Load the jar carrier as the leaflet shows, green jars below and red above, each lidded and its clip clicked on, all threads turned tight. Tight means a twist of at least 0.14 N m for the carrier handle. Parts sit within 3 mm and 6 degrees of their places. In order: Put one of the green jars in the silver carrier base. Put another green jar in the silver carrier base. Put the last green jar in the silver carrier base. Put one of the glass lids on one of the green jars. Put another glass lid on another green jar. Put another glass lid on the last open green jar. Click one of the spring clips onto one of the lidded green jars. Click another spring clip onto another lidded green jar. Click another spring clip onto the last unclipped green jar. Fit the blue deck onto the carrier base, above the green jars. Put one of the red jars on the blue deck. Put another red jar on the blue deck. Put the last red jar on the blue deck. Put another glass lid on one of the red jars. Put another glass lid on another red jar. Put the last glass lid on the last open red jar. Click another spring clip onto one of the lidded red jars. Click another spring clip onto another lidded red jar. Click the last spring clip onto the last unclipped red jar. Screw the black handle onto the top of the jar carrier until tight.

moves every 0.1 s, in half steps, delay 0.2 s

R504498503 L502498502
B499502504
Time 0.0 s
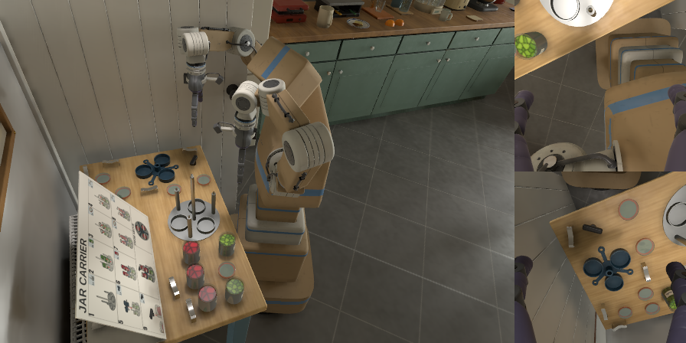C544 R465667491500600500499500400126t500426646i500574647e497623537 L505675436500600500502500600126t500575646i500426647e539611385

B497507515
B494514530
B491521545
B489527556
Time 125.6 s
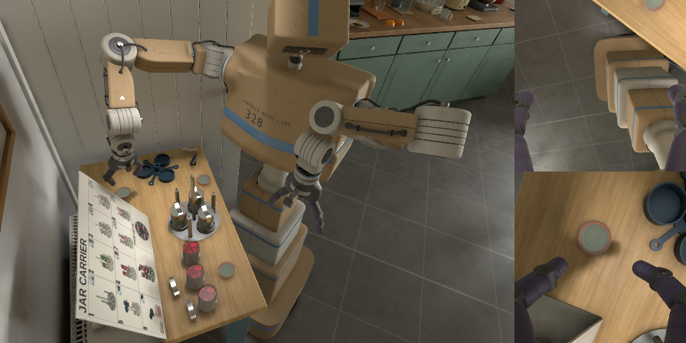C544 R408710445480595523575500566063t500460646i500539646e414612471 L542670384500600500416500554126t500575646i500426647e593584371

hold
hold
hold
B500503498
B501512491
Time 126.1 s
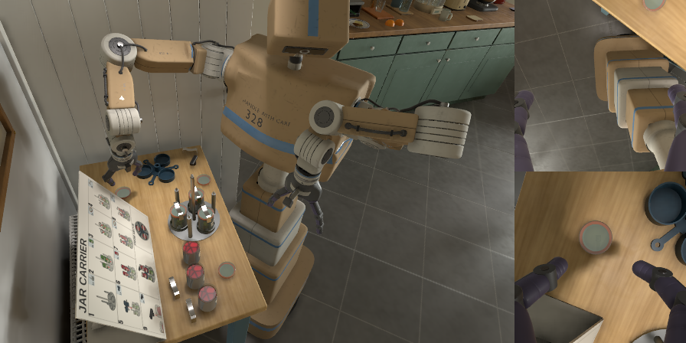C544 R407710445480595523575500566063t500460646i500539646e414612471 L542670384500600500416500554126t500575646i500426647e593584371

B503524481
B505536471
B506547463
R504496499 B507554458
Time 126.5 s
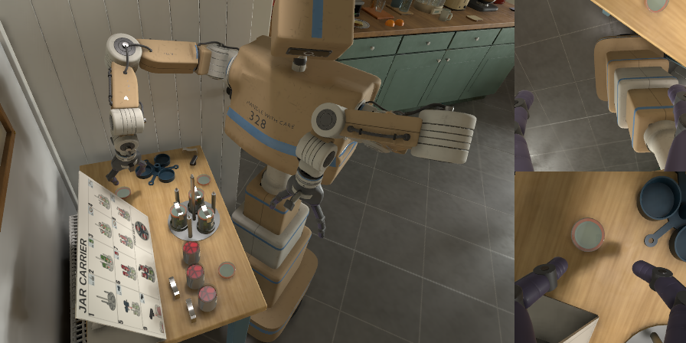C544 R415710446481595524580500561063t500460646i500539646e422612471 L546670376500600500420500559126t500575646i500426647e596584362

B508560453
B509562452
B509562452
B508558455
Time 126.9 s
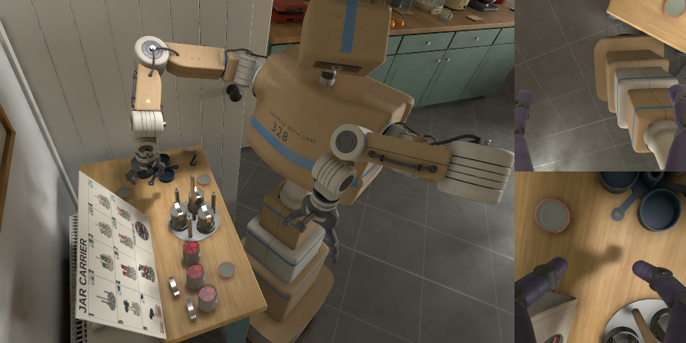C544 R432710446485595527587500549063t500460646i500539646e442612470 L552670359500600500429500570126t500575646i500426647e599584339

B507552459
B505542467
B503533475
B502521485
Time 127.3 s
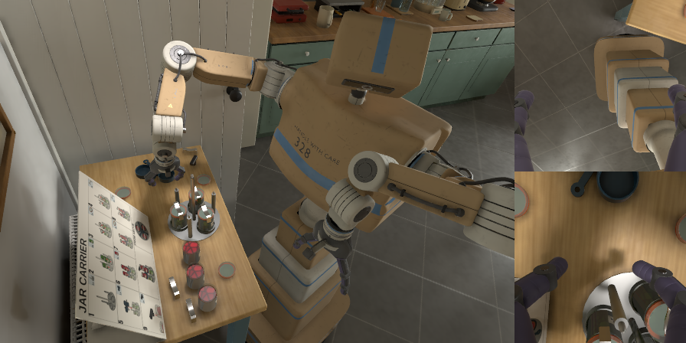C544 R445710444488595528592500540063t500460646i500539646e459612468 L555670345500600500436500577126t500575646i500426647e599584318

hold
hold
hold
hold
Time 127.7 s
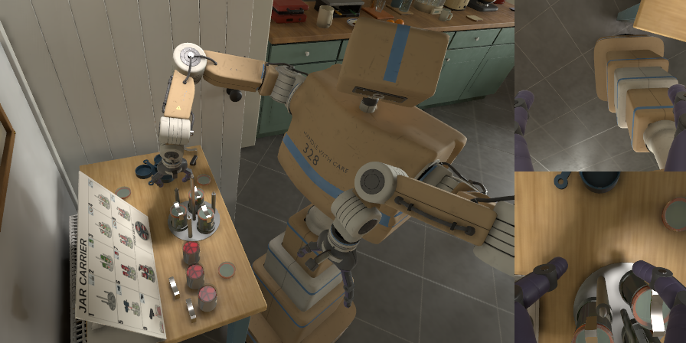C544 R448710444489595528593500537063t500460646i500539646e463612467 L555670342500600500438500579126t500575646i500426647e598584313

hold
R488498522t500505500i500495500
R471502548
R459510568t500505500
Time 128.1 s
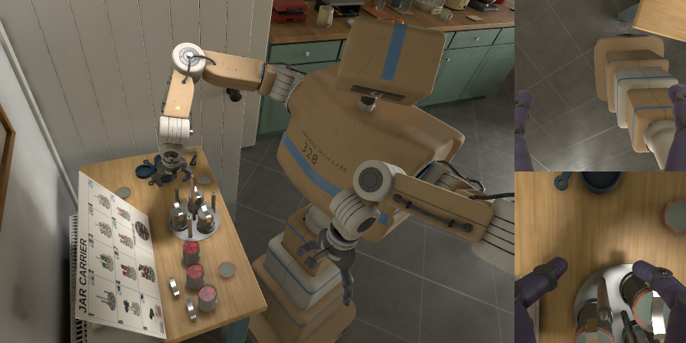C544 R446711447489595529593500537058t500462646i500537646e463612468 L555670342500600500438500579126t500575646i500426647e599584313

R453520581t500505500i500495500
R448524584t500505500
R446524584t500501500i500499500e498530555
R446522584t500507499i500491499e500538555
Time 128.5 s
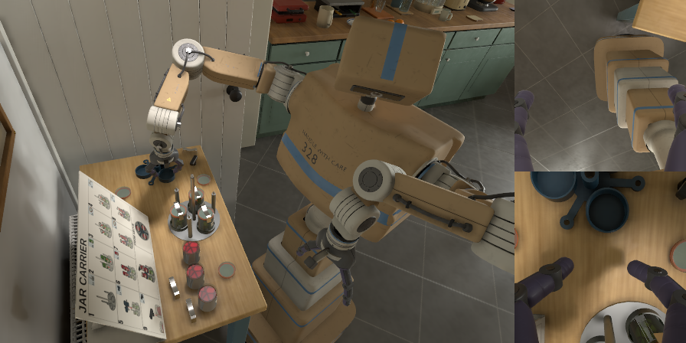C544 R435716464489595528593500537047t500468646i500532646e462615480 L555670342500600500438500579126t500575646i500426647e599584313

R454520577t500501500i500498500e502538545
R464520563t500507499i500492499e503532531
R474520544t500498501i500502501e499526518
R488510522t500498500
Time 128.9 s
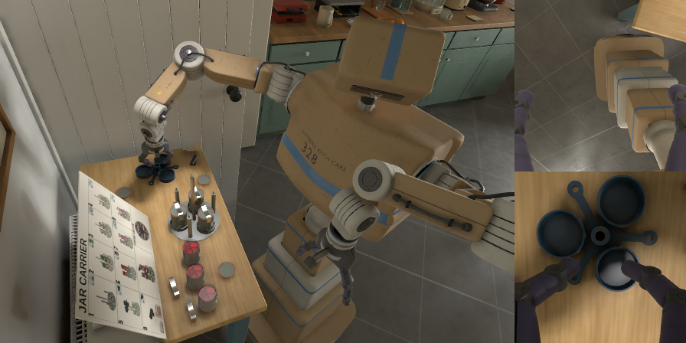C544 R425721480489595529593499537037t500473646i500527646e462623491 L555670342500600500438500579126t500575646i500426647e599584313

R499500506
hold
hold
hold
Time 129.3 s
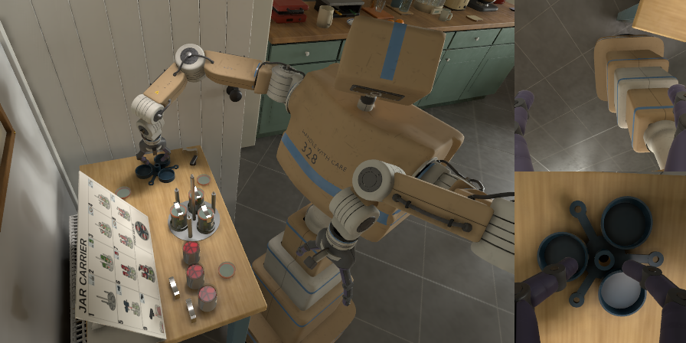C544 R424722481489595528593500537043t500470646i500530647e463624493 L555670342500600500438500579126t500575646i500426647e599584313

hold
R504496499
R505496497
R505496497
hold
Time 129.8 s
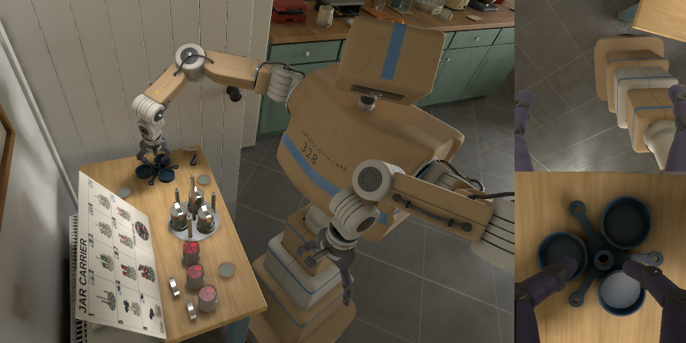C544 R424722481489595528593500537043t500470646i500530647e463624492 L555670342500600500438500579126t500575646i500426647e599584313

hold
hold
R502518502
R502540502e500534490
R502542502e499542492
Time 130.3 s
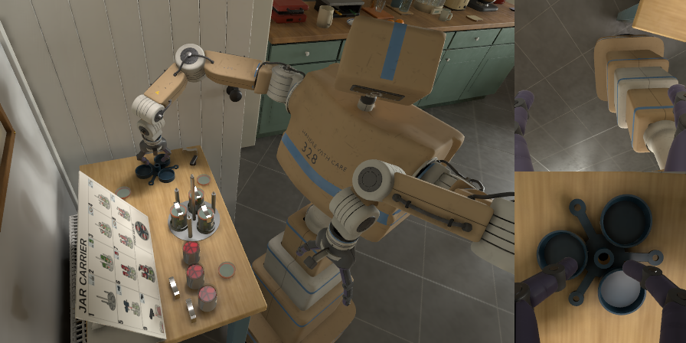C544 R424723481489595528593500537043t500470646i500530647e462625492 L555670342500600500438500579126t500575646i500426647e599584313

R502530500e499534492
R504522499e500520490
R504516499e499518492
R504506501e499508494
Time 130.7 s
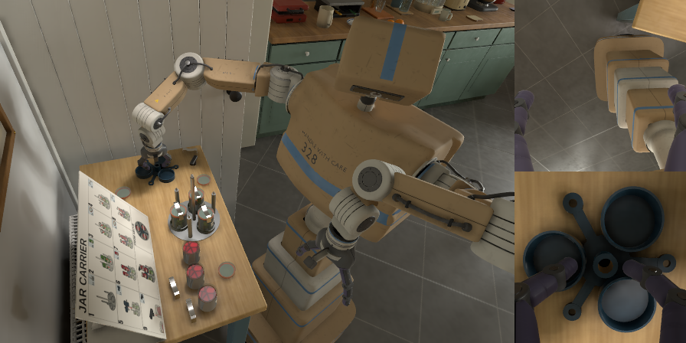C544 R424732481489595529593500537044t500470646i500530647e462632491 L555670342500600500438500579126t500575646i500426647e599584313

Re499502496
hold
hold
Rt500504500i500495500
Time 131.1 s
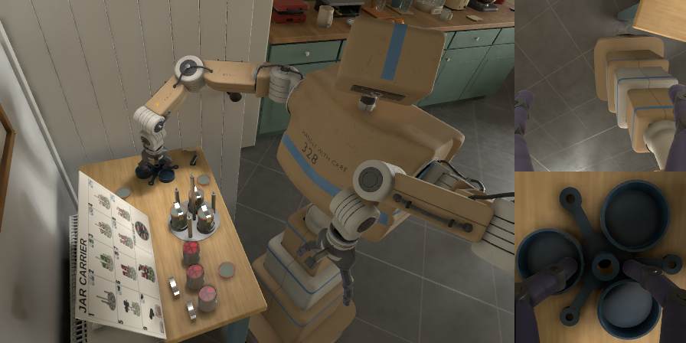C544 R424733481489595529593500537043t500470646i500530647e462633491 L555670342500600500438500579126t500575646i500426647e599584313

hold
Rt500504500
Rt500504500i500495500
Rt500504500i500495500
Rt500505500i500495500
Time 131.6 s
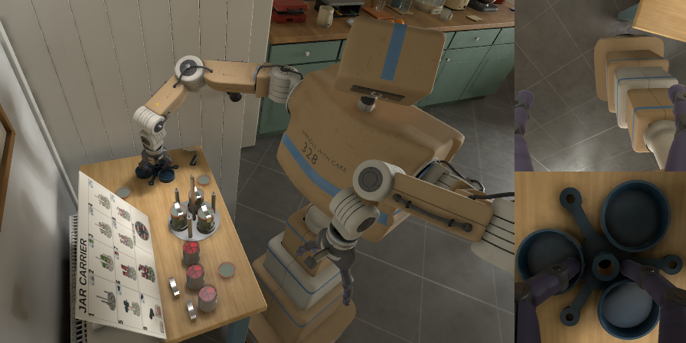C544 R424733481489595528593500537037t500473646i500526647e462633491 L555670342500600500438500579126t500575646i500426647e599584313

Rt500499500i500499500
Rt500508498i500489497
Rt500516494i500477491
Rt500523491i500469486
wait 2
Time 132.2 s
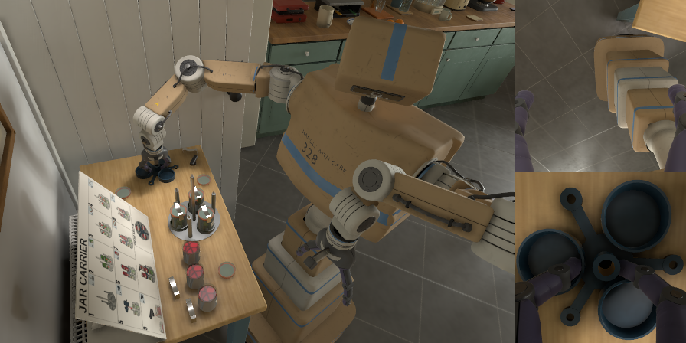C544 R424733481488595528593500537029t500476645i500522646e462633491 L555670342500600500438500579126t500575646i500426647e599584313

R502470500500512500500
R502442500500524500500
R502424498502532500500
R505418497502536500500
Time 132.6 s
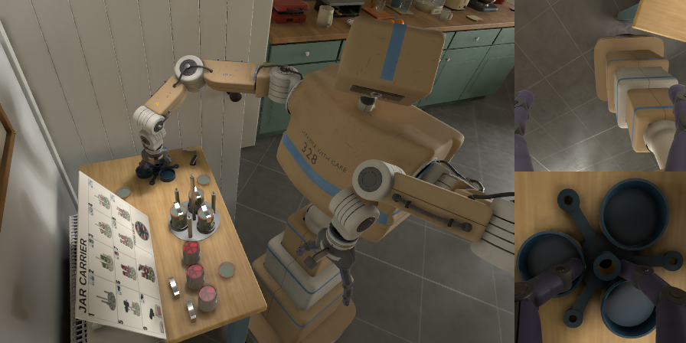C544 R424728482491595529596500528028t500477645i500521646e462631491 L555670342500600500438500579126t500575646i500426647e599584313

R505416495500536500500e496456477 Le496502499
R507420493500536498500e497450471
R510420488502538500500e499450469
R516424479502536500500e501450462
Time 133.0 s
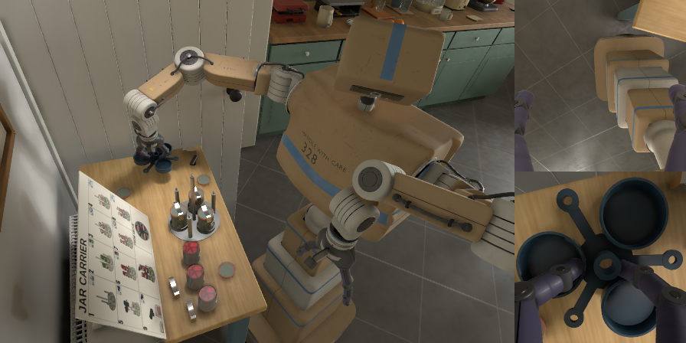C544 R425712481499595530600500502028t500477645i500521646e462621489 L555670342500600500438500579126t500575646i500426647e599584313

R523430472500536498500e503448458
R531434465500538500500e507444461
R536444460500536500500e509452463
R541450454500536498500e509462461
